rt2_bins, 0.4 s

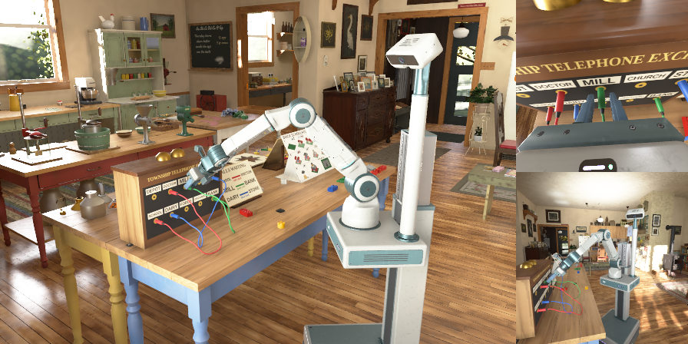R 748 -101 213, 57 -48 -67, -64 -77 0, 28. Base. Camera 508 1581 746, -2 -96 -27, -100 3 -1

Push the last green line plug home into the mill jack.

0 99 153 166 128 128 128 190 128 128 128
